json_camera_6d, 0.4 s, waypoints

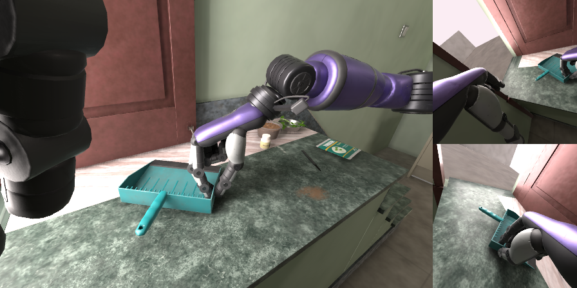R -5 121 544, -7 96 28, -99 -11 13, 0, tips 27 71 216, 42 93 219, 11 94 218, -18 74 98, -39 73 89. L 16 30 58, -3 88 47, 97 13 -19, 168, tips 26 19 216, 37 -182 218, 7 -183 219, -22 -184 213, -49 -181 180. Camera 397, 3 -88 -47
{"right": {"position": [-0.005, 0.121, 0.544], "rotation": [-0.151, 0.271, -0.951, -0.986, -0.110, 0.126], "gripper": 0.000, "thumb": [0.027, 0.071, 0.216], "index": [0.042, 0.093, 0.219], "middle": [0.011, 0.094, 0.218], "ring": [-0.018, 0.074, 0.098], "little": [-0.039, 0.073, 0.089]}, "left": {"position": [0.016, 0.030, 0.058], "rotation": [0.227, -0.448, 0.865, 0.973, 0.132, -0.187], "gripper": 0.168, "thumb": [0.026, 0.019, 0.216], "index": [0.037, -0.182, 0.218], "middle": [0.007, -0.183, 0.219], "ring": [-0.022, -0.184, 0.213], "little": [-0.049, -0.181, 0.180]}}

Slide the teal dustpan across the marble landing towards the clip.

{"right": {"position": [0.042, 0.106, 0.572], "rotation": [0.124, 0.269, -0.955, -0.992, 0.034, -0.119], "gripper": 0.000, "thumb": [0.030, 0.101, 0.204], "index": [0.037, 0.077, 0.212], "middle": [0.010, 0.082, 0.211], "ring": [-0.018, 0.075, 0.098], "little": [-0.038, 0.072, 0.089]}, "left": {"position": [0.016, 0.029, 0.058], "rotation": [0.227, -0.447, 0.865, 0.973, 0.133, -0.186], "gripper": 0.168, "thumb": [0.026, 0.019, 0.216], "index": [0.037, -0.182, 0.218], "middle": [0.007, -0.183, 0.219], "ring": [-0.022, -0.184, 0.213], "little": [-0.049, -0.181, 0.180]}}
